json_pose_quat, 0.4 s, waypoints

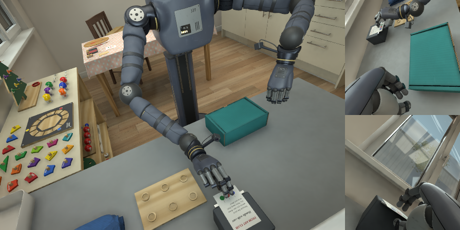R 754 -215 839, 87 1 -50, 50 1 87, 22, tips 15 28 124, 24 65 125, 6 65 125, -10 41 66, -22 39 60. L 526 147 894, -12 17 -98, -57 79 21, 11, tips 15 -34 125, 21 -59 125, 4 -59 126, -13 -60 121, -28 -62 109. Base. Camera 997 -373 1410, -74 17 -65, 36 92 -17
{"right": {"position": [0.754, -0.215, 0.839], "rotation": [0.350, 0.608, 0.617, 0.356], "gripper": 0.022, "thumb": [0.015, 0.028, 0.124], "index": [0.024, 0.065, 0.125], "middle": [0.006, 0.065, 0.125], "ring": [-0.010, 0.041, 0.066], "little": [-0.022, 0.039, 0.060]}, "left": {"position": [0.526, 0.147, 0.894], "rotation": [0.033, 0.304, -0.947, -0.101], "gripper": 0.011, "thumb": [0.015, -0.034, 0.125], "index": [0.021, -0.059, 0.125], "middle": [0.004, -0.059, 0.126], "ring": [-0.013, -0.060, 0.121], "little": [-0.028, -0.062, 0.109]}, "base": [0.000, 0.000, 0.000]}

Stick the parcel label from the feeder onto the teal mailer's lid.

{"right": {"position": [0.755, -0.215, 0.839], "gripper": 0.013, "thumb": [0.015, 0.033, 0.124], "index": [0.024, 0.060, 0.125], "middle": [0.006, 0.060, 0.125], "little": [-0.021, 0.039, 0.060]}, "left": {"position": [0.525, 0.147, 0.894], "index": [0.021, -0.060, 0.125], "middle": [0.004, -0.060, 0.126]}}
